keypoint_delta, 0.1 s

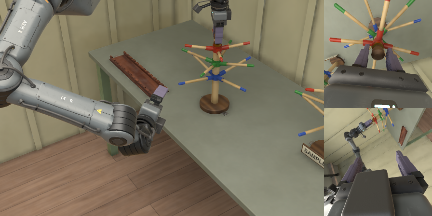R -39 746 1025, 25 18 95, -35 93 -9, 94. L 194 825 1577, 0 100 0, -3 0 100, 45. Base. Camera 1156, -2 59 80, 100 3 0

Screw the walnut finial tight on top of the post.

R500500500 L500499500502501460499501540 B500500500
